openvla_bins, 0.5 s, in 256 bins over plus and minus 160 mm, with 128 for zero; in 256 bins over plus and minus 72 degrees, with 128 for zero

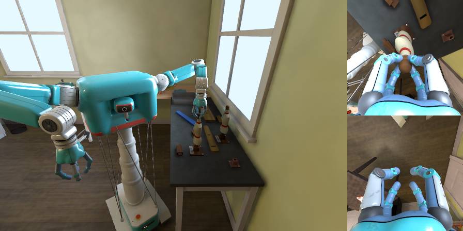R -339 204 557, -1 90 44, 57 37 -73, 34, tips 0 -24 123, 24 0 123, 0 23 123, -24 0 123. L 166 1 1027, 0 89 45, 97 -12 23, 18, tips 0 16 122, 15 0 122, 0 -16 122, -16 0 122. Base. Camera 754, 1 -89 -45

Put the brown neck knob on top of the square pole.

128 128 128 128 128 128 69 128 128 128 128 128 128 128 128 128 128 128 128 128 132 129 129 139 134 6 128 128 128 129 128 129 128 127 129 127 128 128 128 128 128
